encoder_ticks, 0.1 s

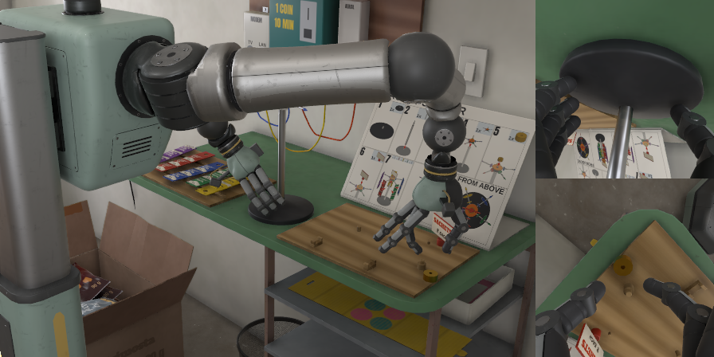R joints 112 63 -129 96 -70 7 -17, 501 -449 82, 1 0 -100, -74 68 -1, 38, tips 0 -29 145, 23 102 130, 0 27 146, -23 103 129. L joints 82 38 -110 112 -29 -24 16, 528 11 37, 37 -49 -79, 71 70 -10, 95, tips 0 57 145, 23 -56 146, 0 -55 147, -23 -55 147. Torso joints 741. Base. Camera -553 -1020 682, 67 65 -37, 70 -72 0
3323,2770,580,3141,1256,2131,1858,38,0,-29,145,23,102,130,0,27,146,-23,103,129,2982,2481,793,3325,1715,1776,2225,95,0,57,145,23,-56,146,0,-55,147,-23,-55,147,741,0,0,2048

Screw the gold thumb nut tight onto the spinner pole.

3323,2768,581,3139,1255,2133,1858,38,0,-29,145,23,103,129,0,27,146,-23,103,128,2975,2482,792,3315,1719,1797,2225,94,0,56,145,23,-56,146,0,-56,147,-23,-56,147,741,0,0,2048
